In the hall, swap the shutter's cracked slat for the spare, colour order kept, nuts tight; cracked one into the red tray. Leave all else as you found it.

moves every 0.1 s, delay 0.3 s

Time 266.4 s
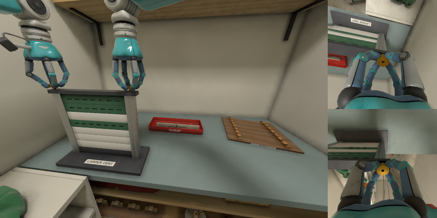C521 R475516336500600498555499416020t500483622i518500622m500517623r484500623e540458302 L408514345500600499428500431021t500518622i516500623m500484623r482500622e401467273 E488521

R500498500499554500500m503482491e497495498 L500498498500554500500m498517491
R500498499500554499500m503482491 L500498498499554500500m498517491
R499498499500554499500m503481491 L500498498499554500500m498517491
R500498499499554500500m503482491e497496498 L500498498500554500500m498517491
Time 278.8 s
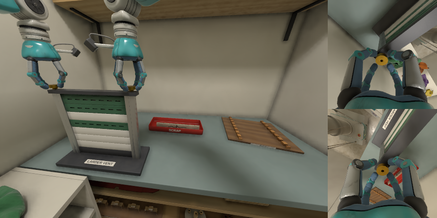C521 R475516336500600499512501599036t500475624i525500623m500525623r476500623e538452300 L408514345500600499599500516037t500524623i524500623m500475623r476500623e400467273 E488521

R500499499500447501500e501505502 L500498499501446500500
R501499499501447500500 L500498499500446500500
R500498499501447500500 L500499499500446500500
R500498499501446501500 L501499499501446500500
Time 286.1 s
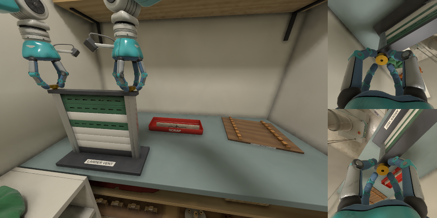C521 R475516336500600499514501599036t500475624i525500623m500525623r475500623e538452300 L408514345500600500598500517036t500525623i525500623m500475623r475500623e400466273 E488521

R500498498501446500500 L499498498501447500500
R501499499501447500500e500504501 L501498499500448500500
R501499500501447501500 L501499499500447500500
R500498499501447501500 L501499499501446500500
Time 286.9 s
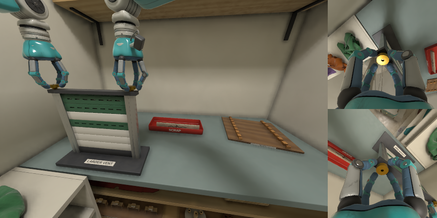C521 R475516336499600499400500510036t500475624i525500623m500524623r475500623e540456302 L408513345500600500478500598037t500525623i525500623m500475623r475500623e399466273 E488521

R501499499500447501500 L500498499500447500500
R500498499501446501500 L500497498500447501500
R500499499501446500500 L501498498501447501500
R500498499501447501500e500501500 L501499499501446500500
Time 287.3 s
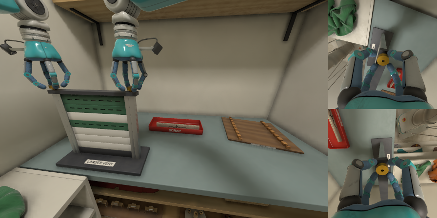C521 R475516336500600499424499435036t500475624i525500623m500524623r475500623e540458302 L408514345500600499415501552037t500525623i525500623m500475623r475500623e400466273 E488521

R500499499501447501500 L499499499500446500500
R501498499501446501500t500506499i495500500m500496500r504500500 L500498499500447500500t500495500i497500501m500503501r504500500
R501499499501446501500m500495500r505500500 L501498499501447500500t500494500i496500501m500504501r505500500
R500498499501454500500t500506500i494500500m500495500e501501499 L500498499501454500500i495500500r505500500
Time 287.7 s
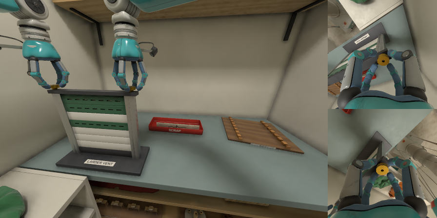C521 R475516336500600499494499400036t500475624i525500623m500524623r475500623e540460302 L408514345500600500403500475037t500525623i525500623m500475623r475500623e399465273 E488521

R500498499501491500500t500505500i494500500m500495500r505500500 L500498499500491500500t500494500i494500500m500506500r505500500
R500498498500532500500t500505500i494500500m500495500r505500500 L501498499500532500500t500494500i494500500m500506500r505500500
R501499499499551500500t500501500i494500500m500495500r505500500 L501498499500550500500t500494500i494500500m500506500r506500500
R500499499499554499500t500503499i495500498m500496499r503500499e497497498 L501499499499553500500t500499499i494500499m500501499r501500499
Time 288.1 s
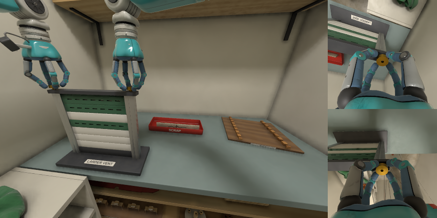C521 R475516336500600499567499425026t500481623i520500623m500520623r480500623e541461303 L408513345500600500449500414028t500519623i521500624m500478624r480500623e400465273 E488521

R500499498499554499500t500509496i488500494m500489495r510500495 L501499499499554500500t500495497i494500497m500508497r507500497
R500499499499554499500t500514493i481500489m500482490r517500490 L501499499500555500500t500489494i487500493m500515492r515500492
R500499499499554500500t500515492i479500488m500480489r519500490e499496499 L501499498500555500500t500484492i481500489m500522489r522500489
R500499498500553500500r518500490 L502499498499554500500t500484492i480500489m500521489r522500489
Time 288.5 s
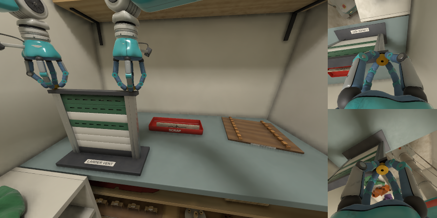C521 R475516336500600499500499400023t500482624i518500624m500518624r482500624e540460302 L408513345500600499405499469024t500517624i517500624m500480624r480500624e400465273 E488521

R500498498500554499500 L502498498499554500500
R500498498499554499500e498496498 L502498498499553500500i482500490r521500489
R500498498499553500500 L502498498500554499500
R500498498500553500500 L502498497500554499500
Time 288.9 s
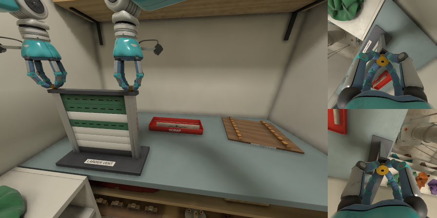C521 R475516336500600499435499424020t500483623i517500623m500517623r483500622e540458302 L407513345500600500408500540021t500516623i516500623m500482623r482500623e400465273 E488521

R500498498500554499500e498497498 L502498497499554500500
R500498498499554499500 L502498497499554500500
R500498498499553500500e498495498 L502498497499553500500
R500498498500554500500 L501498496499554500500
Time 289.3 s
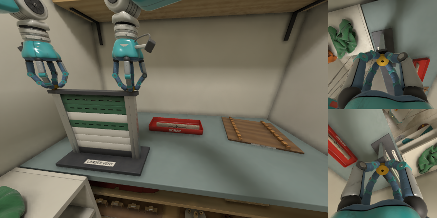C521 R475516335500600499400500495020t500483623i517500623m500517623r483500622e540457302 L407514345500600500465500594021t500516623i516500623m500482623r482500623e399466272 E488521

R500498498500554500500 L501498496500555500500
R500498498499554500500e498496498 L501498496499554500500
R500498498499554499500 L501498496499554500500i480501489r520501489
R500498498499553499500 L500498496499553500500
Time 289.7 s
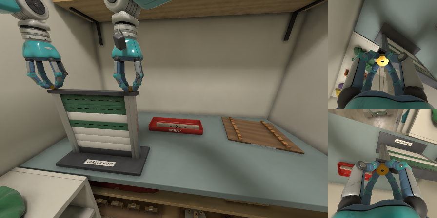C521 R475516335500600499428501569020t500483623i517500623m500517623r483500622e539455301 L408514345500600500544500590021t500516623i517500623m500482623r482500623e400466273 E488521

R500498498500554500500e497494498 L500498496499554500500
R500498498500554500500 L500498496499554500500
R500498498499554499500 L500498496499554500500
R500498498499554499500e495495496 L500498497499554500500i480501489r519501489
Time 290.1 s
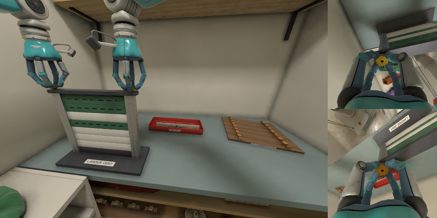C521 R475516335500600499500501600020t500483623i517500623m500517623r483500622e539453300 L408514345500600500595500530021t500516623i517500623m500482623r483500623e400466273 E488521

R499499498500554500500 L499498497500554500500i480501489r519501489
R499499498500554500500 L499498497500554500500i480501489r520501489
R500498498499554500500e496495497 L499498497499554500500i480501489r520501490
R499498498499550499500 L499498498499550500500i480501489r520501490
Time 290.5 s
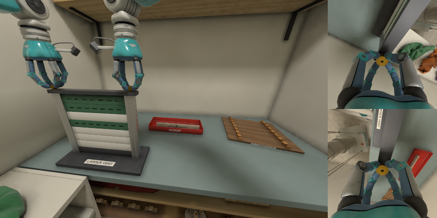C521 R475516336500600499572501569020t500483623i517500623m500517623r483500622e537450298 L408514345500600499588500452021t500516623i517500623m500482623r483500623e400466273 E488521

R499499498499531500500 L500498498500531500500i480501489r520501489
R499498497500511500500 Li481501489r520501489
Li481501489r520501489
L500498498500500500500i481501490r520501489
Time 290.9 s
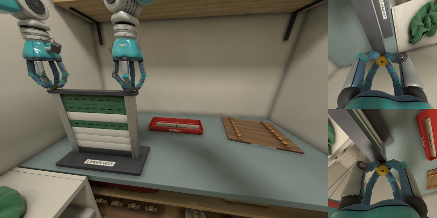C521 R475516336500600499600500491020t500483623i517500623m500517623r483500622e536448297 L408514345500600499522499402021t500516623i517500623m500482623r482500623e400467273 E488521

hold
Rt500510495i485499492m500485493r513499494 Lt500489494i485501493m500516492r516501492
Rt500504498i495500498m500495498r505500498 Lt500496498i495500498m500506498r506500498
R499499498500498501500t500499500i501500500m500501500r499500500 Lt500501500i501500500m500499500r499500500
R500499498500497501500t500498500i502500500m500502500r498500500 L500499498500498500500t500502500i502500500m500498500r498500500
R500499498500493500500t500497500i503500500m500503500r497500500 L500499498500493500500t500503500i503500500m500497500r497500500
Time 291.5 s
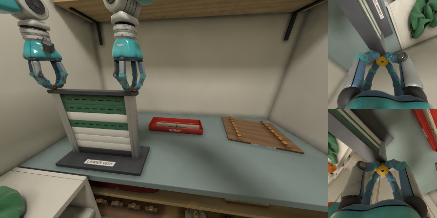C521 R475516336500600499599500486021t500483623i518500623m500518623r483500623e535448297 L408514345500600499518499402022t500516623i517500623m500481624r482500623e400466273 E488521

R500499498500475500500t500496500i503500500m500504500r496500500 L499499499500475500500t500504500i504500500m500497500r496500500
R500498499500456500500t500494500i506500499m500506500r495500500e500504501 L499498499501457500500t500507500i506500500m500494499r494500500
R501498499501448501500m500504500 L501498499501449501500m500497500r496500500
R501499499501447501500i503500500 L500498499501447500500m500498500
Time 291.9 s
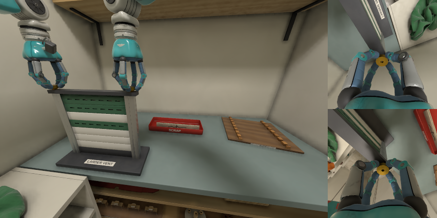C521 R475516336500600499600500504028t500480623i521500624m500521623r480500623e536449298 L408514345500600499535499406028t500519623i520500623m500478624r479500624e400467273 E488521

R501499500501446501500t500499500i501500500 L500498499501446500500
R500498500501447501500r499500500e502504502 L500499499500447500500
R500498499501447500500 L501499499500447500500
R500498498501446500500 L501498499501446500500
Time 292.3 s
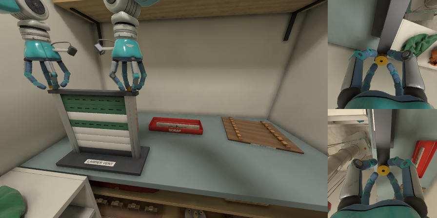C521 R475516336500600499567501574036t500475623i525500623m500525623r476500623e538451299 L408514345500600500591500459037t500525623i524500623m500474624r475500624e399466273 E488521

R501499499501446501500 L500498499501446500500
R501499500501447501500e502503502 L500498499500447500500
R500499499501447500500 L501498499500447500500
R500498498501446500500 L500498499501447500500
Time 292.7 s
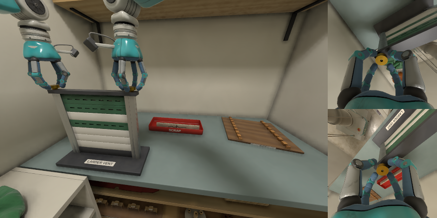C521 R475516336500600499492501600036t500475623i525500623m500525623r476500623e539453300 L408514345500600500593500538037t500525623i525500623m500474624r475500624e400466273 E488521

R500499499501447501500 L500499498501447501500
R501499500501447501500e502504502 L500499499500446500500
R501498499501446500500 L500499499500446500500
R500498499501446500500 L501498499501447500500
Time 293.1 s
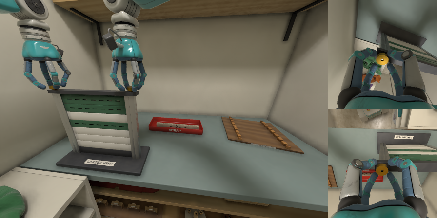C521 R475516336500600499423500563036t500475623i525500623m500525623r476500623e540455301 L408514345500600500538500593037t500525623i525500623m500474624r475500624e399466273 E488521

R500499499500447500500e500505500 L501498499501447500500
R500499499500446501500 L500498499500446500500
R500498499501447501500 L500499499500447500500
R501498499501447501500e501501501 L500499499500447500500
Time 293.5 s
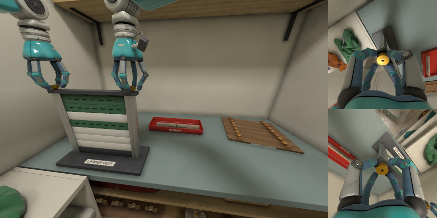C521 R475516336500600499400500498036t500475623i525500623m500525623r476500623e540457302 L408514345500600500469500595037t500525623i525500623m500474624r475500624e400466273 E488521

R501498499501447500500 L500498498500447500500
R500498499501446500500 L500498498500447501500
R500499498501446501500 L500498499501446501500
R500499499501446501500e502503501 L501499499501446500500
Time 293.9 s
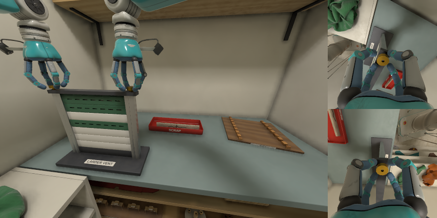C521 R475516336500600499432499426036t500475623i525500623m500525623r476500623e540458302 L408514345500600499410501543037t500525623i525500623m500474624r475500624e400466273 E488521

R501499499501447501500 L501498499500447500500
R500498499501447501500t500505500i496500500m500495500r503500501 L500499499500447500500t500495500i495500500m500506500r506500500
R501499499501446500500i495500500m500494500r504500500e499501500 L500498499501447500500t500494500
R500499499501454500500t500505500r504500500 L500498499501454500500i494500500m500507500r506500500
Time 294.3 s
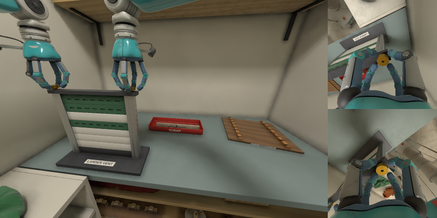C521 R475516336500600499507499400036t500475623i525500623m500525623r476500623e540460303 L408514345500600500406500465037t500525623i525500623m500474624r475500624e399465272 E488521

R499498499500491500500t500505500i495500500m500494500r505500500 L500498499500490500500t500494499i494500499m500507499r507500499
R500498499500529500500t500505500i495500500m500494500r505500500 L501498499500530500500t500494500i494500500m500502499r507500499
R501499499500547500500t500505500i495500500m500494500r505500500 L501499499500548500500i495500500r502500499
R500499499499551500500t500500499i499500500m500499499r503500500e500496499 L501499498500551500500t500496498i494500497m500509496r508500496
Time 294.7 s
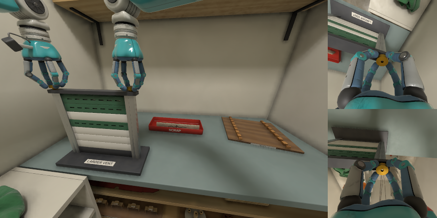C521 R475516336500600499568499427026t500480623i521500623m500520623r479500623e541461303 L408514345500600500449500414026t500519623i520500623m500479624r480500624e400465273 E488521

R500499499499551500500t500509495i488500494m500486493r512500494 L501499499499551500500t500488493i482500490m500522489r521500489
R500499499499551499500t500518490i477500486m500474484r523500486 L501499499499551500500t500481487i473500481m500532480r532500479
R501499499499551499500t500524486i469500478m500467477r530500479 L501498498500551500500t500479486i471500479m500533478r533500477
R500498498500552499500t500522487i470500480e500495498 L501498498500551499500i472500480m500531479r532500478
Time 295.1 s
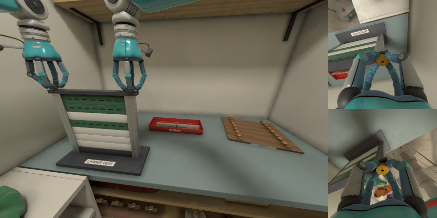C521 R475516336500600499496499400023t500482623i519500624m500518624r482500624e540460302 L408514345500600499403500475022t500516623i516500623m500481623r481500624e400465273 E488521

R500498498500552500500r528500481 L502498498499552500500t500480487i472500481
R500498498499551500500 L502498498499552500500
R500498498499551500500m500469479e497496499 L502498498499552500500m500531480
R500498498499552499500 L502498497500552500500
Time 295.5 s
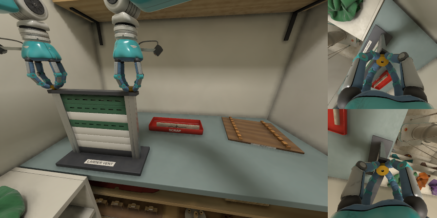C521 R475516336500600499427500431020t500484623i517500622m500517623r484500622e540458302 L407514345500600500413500550020t500516622i516500622m500483623r482500623e400466273 E488521

R500498498500552499500 L502498497500552500500
R500498498500552499500 L502498497499552500500
R500498498499551500500e498495498 L502498497499551500500
R500498498499551500500 L502498497499552500500
